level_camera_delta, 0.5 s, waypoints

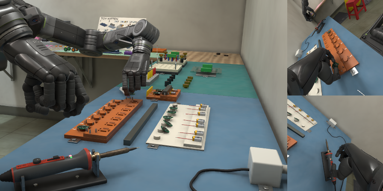R -145 174 510, 0 100 0, 97 0 -23, 15, tips 17 26 107, 18 68 108, 6 43 74, -10 40 66, -22 39 60. L -34 251 979, 0 100 0, 28 0 96, 9, tips 18 -29 107, 18 -63 108, 6 -44 65, -10 -41 59, -21 -41 53. Base. Camera 1066, 1 25 97, 100 -3 0

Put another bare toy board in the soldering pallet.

R500500500500500500501t500500500i500500500m500500500r500500500l501500499 L458514500499495501496t500498498i501504499m500500500r501500500l500500500 B500500500
